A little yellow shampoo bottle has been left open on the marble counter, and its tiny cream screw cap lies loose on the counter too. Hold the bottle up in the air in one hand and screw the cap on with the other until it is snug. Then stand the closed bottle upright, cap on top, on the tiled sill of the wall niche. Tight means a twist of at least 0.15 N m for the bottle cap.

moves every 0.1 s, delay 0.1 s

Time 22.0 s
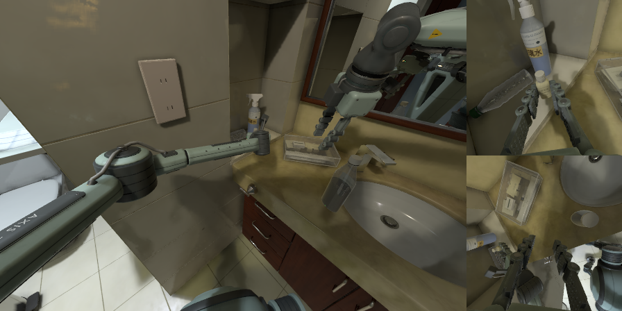C536 R561552344504594534497534406040e628500272 L522588407503541591600501496023e454545302

L498510505e506502499
hold
hold
hold
hold
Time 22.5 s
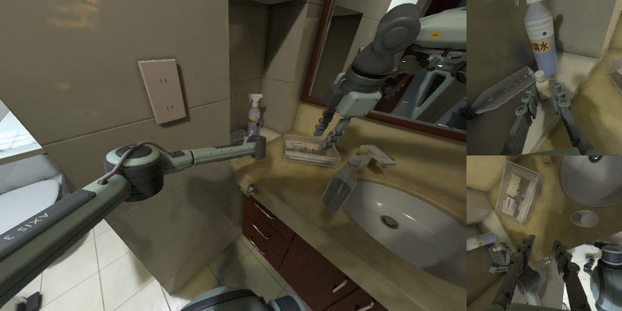C536 R561552344504594534497534406040e628500272 L521592410502541591600500498023e455546302

L500503500
L500505500
L500506500
L500506500
L500505500
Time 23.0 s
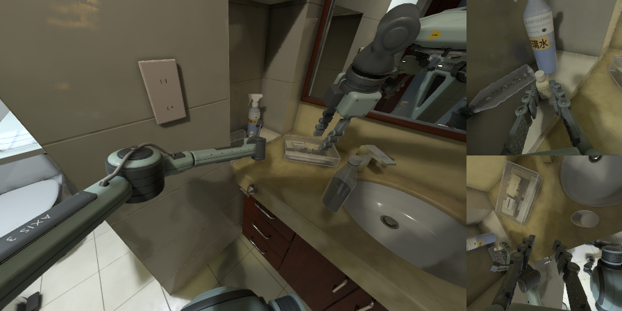C536 R561552344504594534497534406040e628500272 L521594410502541591600500497023e456547301

L500506500
hold
L500501500
hold
hold
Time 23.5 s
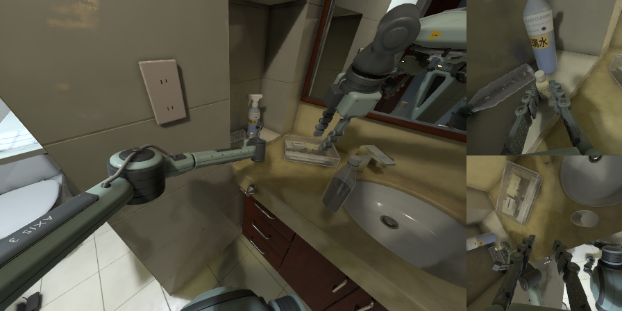C536 R561552344504594534497534406040e628500272 L521594410502540591600500497023e456547302

hold
hold
hold
L500501500500499500517
hold
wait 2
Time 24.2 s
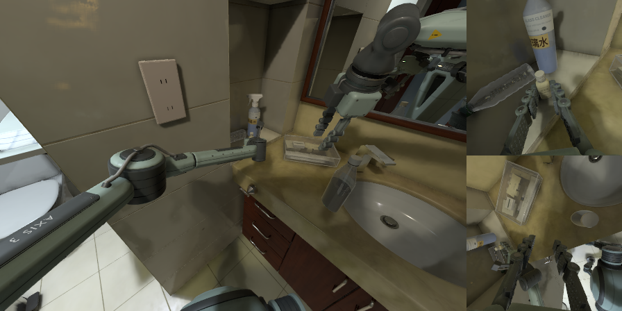C536 R561552344504594534497534406040e628500272 L521594410502540592600500498023e456547301

hold
hold
hold
L500499500
L500496496e496492502
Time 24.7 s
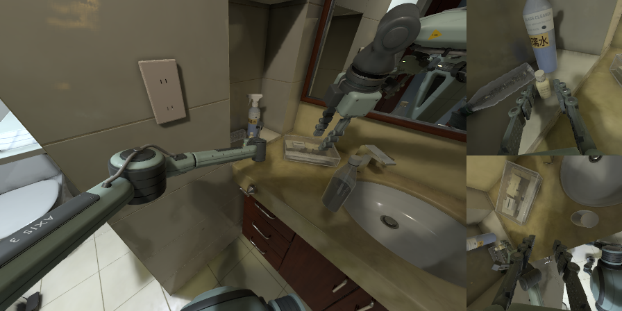C536 R561552344504594534497534406040e628500272 L521594410502540591600500498040e456547301

L500492488e490483504
L501487479499500500500e485480505
L502481470e481481505
L505479464
L509478463
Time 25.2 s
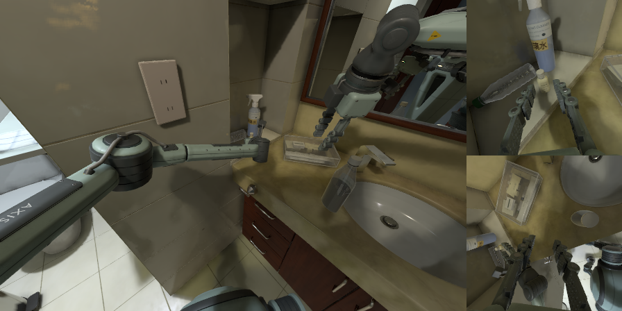C536 R561552344504594534497534406040e628500272 L522587398502541591600500498040e448538304

L510481469e497478502
L507486477e503476502
L505492486
hold
hold
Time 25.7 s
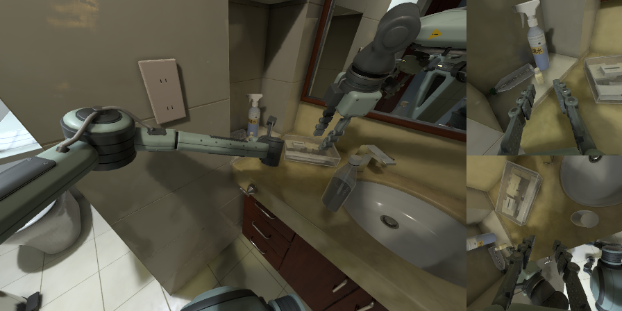C536 R561552344504594534497534406040e628500272 L525580385502541591600500498040e447530304

L500500500
hold
hold
hold
hold
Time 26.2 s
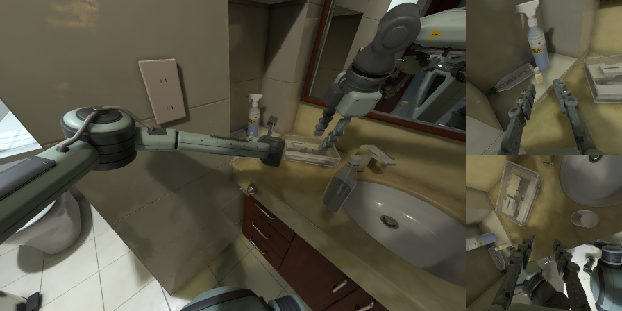C536 R561552344504594534497534406040e628500272 L525580385502541591600500498040e447530304

hold
hold
hold
hold
hold
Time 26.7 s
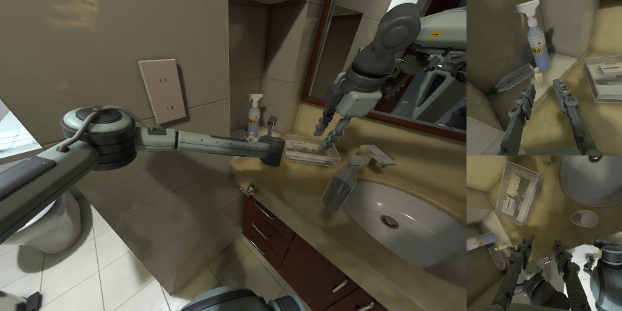C536 R561552344504594534497534406040e628500272 L525580385502541591600500498040e447530304

done
